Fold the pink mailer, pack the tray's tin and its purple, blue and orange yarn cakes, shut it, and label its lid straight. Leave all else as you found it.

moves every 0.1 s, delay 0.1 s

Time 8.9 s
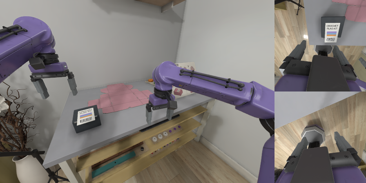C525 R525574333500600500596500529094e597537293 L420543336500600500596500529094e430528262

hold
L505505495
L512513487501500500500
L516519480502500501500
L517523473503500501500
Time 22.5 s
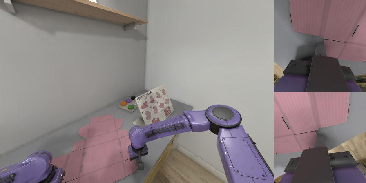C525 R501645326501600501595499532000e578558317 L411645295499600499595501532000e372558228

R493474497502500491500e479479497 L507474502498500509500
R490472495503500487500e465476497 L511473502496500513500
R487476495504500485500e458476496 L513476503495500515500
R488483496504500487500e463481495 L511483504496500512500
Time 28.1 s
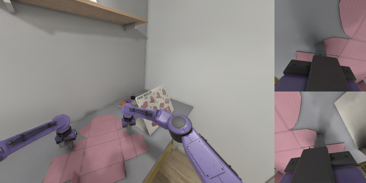C525 R484645377500600500595500532000e545574322 L393645347499600500595501532000e392566266

R496481499501500496500 L504481501499500504500
R493474498503500491500 L507474502497500509500
R491474495504500487500 L510473503496500513500
R488476495505500485500 L513476504495500515500
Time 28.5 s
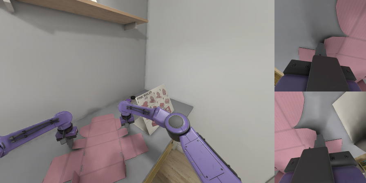C525 R483638377509600503594491531000e542571320 L394638347491600497594509532000e394562267

R489482496504500487500 L511482504496500513500
R499498500501500498500 L501497501499500502500e501501501
R511515504497500510500e530503510 L489514496503500490500
R514528505495500518500e545509516 L485528495506500482500
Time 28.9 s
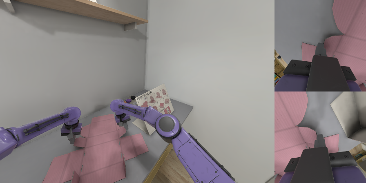C525 R481634376520598506593479531000e531569317 L396634348480598494593521531000e401558271

R509530504494500518500 L490531497506500482500
R501521500496500512500 L499522500504500488500
R497509498 L504510501
R495496498 L505496501
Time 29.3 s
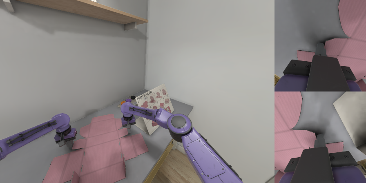C525 R484643377500600500595500531000e545573321 L394643346500600500595500532000e392565266

R495487498 L506486501
R490477497 L510476503
R486472495 L515472505
R479471493 L521472507
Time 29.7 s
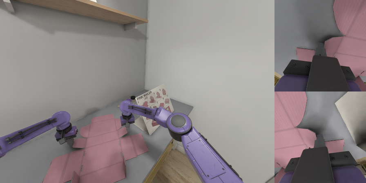C525 R482638376500600500595500531000e544571321 L396638347500600500595500532000e392563266

R474476491500500501500 L526476508500500499500
R470482490499500504500 L530483510501500496500
R468490489497500508500e487504497 L532490511503500492500e505501505
R467500489496500511500e493510500 L533500511504500489500e501508503
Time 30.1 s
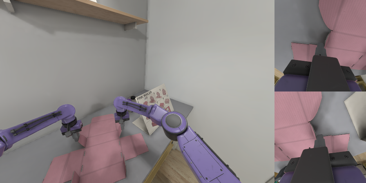C525 R472630373497600499595503531000e537568319 L406630351503600501595497532000e396559268

R468510489496500514500 L532509510505500486500
R471518491495500515500 L529518509505500485500
R475524492495500515500 L525524509505500485500
R480529494496500512500 L521530507504500488500
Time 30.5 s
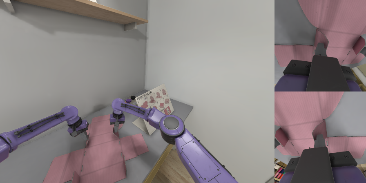C525 R460634369480598493593521531000e535572319 L417634355520598507593479531000e396563269

R484530495498500508500 L516530506503500492500
R491521497 L509521503
R498507499 L501507500
R514487504 L486486494
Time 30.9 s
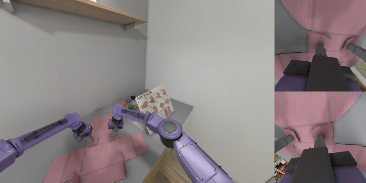C525 R455642367471595491590531530000e535578319 L423642356529595510590469531000e395569270

R531472510500500499500 L469472489499500501500e484490483
R548468511501500497500e542480509 L456468481499500503500
R555476504502500494500 L454476471498500506500
R557489489503500491500 L462489458497501509500
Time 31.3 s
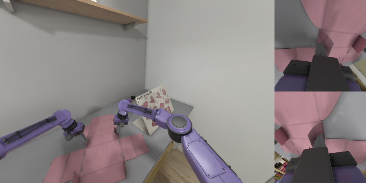C525 R467634370473596491591528530000e544573321 L411634351527596510591471531000e391566265

R555497475503500488500 L472498447496500511500
R554503465503500487500e550478494 L478504440495500513500e476484456
R554505463503500487500e546482491 L479506439495500513500e478489456
R556509474503500489500e543489490 L471509446495500511500e481496461
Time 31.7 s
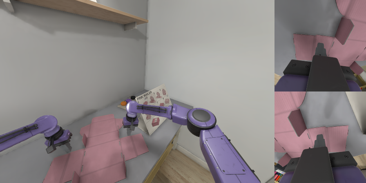C525 R487633361486599496594514531000e563565321 L400633332513599505594486532000e381559251

R559512488502500490500e540495490 L461513456496500509500e483504464
R561516503501500492500e538502490 L451516466497500506500e485510470
R558516510501500494500e534506490 L448517474497500505500e487514475
R542512510 L461513483e492511484
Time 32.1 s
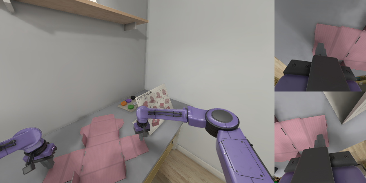C525 R509638358497600499595503531000e579563317 L385638316502600502595497532000e374560236

R523507505 L479507491499500502500e497504493
L492502497e499501498
R503501501500500499500
hold
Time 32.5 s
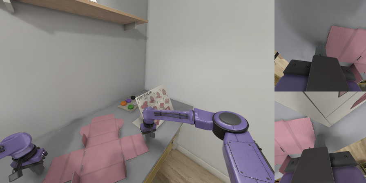C525 R517641360499600500595501531000e586565315 L377640312500600500595500532000e372563232

R500499500
hold
R499504499 L503504500
R497513498 L506513501
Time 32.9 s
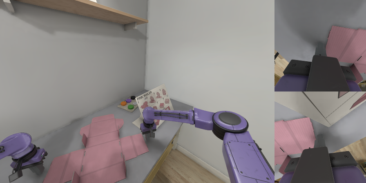C525 R518640360500600500595500531000e586564315 L377640312500600500595500532000e372563232

R495516496 L509516501
R492511496 L511511502
R493505497 L509504502
R495501498
